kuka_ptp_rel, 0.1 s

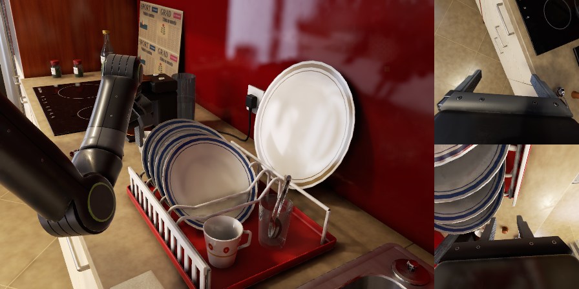R joints 21 20 105 28 -104 -46, 544 -274 128, 30 14 -94, -83 53 -18, 44. L joints 27 7 95 5 -92 -153, 627 233 133, 48 0 -87, 30 -94 16, 110. Torso joints 881. Camera -176 -661 517, 88 21 -43, 25 -97 3

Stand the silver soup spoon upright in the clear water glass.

R: PTP_REL {A1 1.49, A2 -3.32, A3 -4.02, A4 -1.78, A5 1.46, A6 -0.57}
